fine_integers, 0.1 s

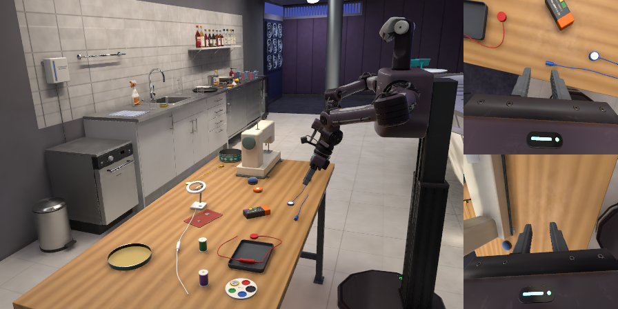R 414 -303 985, 44 -10 -89, -90 -3 -44, 30. L 415 302 985, 44 10 -89, 3 -99 -10, 34. Base. Camera 326 1736 1531, 25 -92 -29, -97 -26 -3
41374,-30283,98508,-20122,20029,-5684,2978,41451,30178,98501,-29597,-27,-6878,3376,0,0,0

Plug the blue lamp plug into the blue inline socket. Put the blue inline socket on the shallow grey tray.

41382,-30308,98492,-20117,20027,-5667,2978,41456,30147,98507,-29588,-23,-6869,3376,2200,3869,-479
